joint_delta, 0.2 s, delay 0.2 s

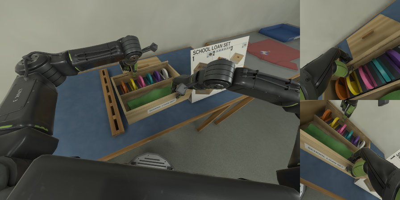R joints 84 47 -78 130 63 -75 52, 412 -86 143, -1 -1 -100, 85 53 -1, 4, tips 15 38 124, 23 56 126, 6 57 125, -10 42 56, -22 42 51. L joints 89 33 -84 102 54 -100 97, 541 152 142, -1 -2 -100, -84 -54 2, 4, tips 15 -38 124, 23 -56 126, 6 -57 125, -10 -43 56, -22 -42 51. Torso joints 361. Base. Camera 98 8 520, 58 6 -81, 11 -99 0

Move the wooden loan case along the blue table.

R509500499501508497501496t506540477i496479490m499481489r500500500l501500500 L509500499500508498499496t506463479i496522490m499520489r500500500l501501501 T498 B500500500
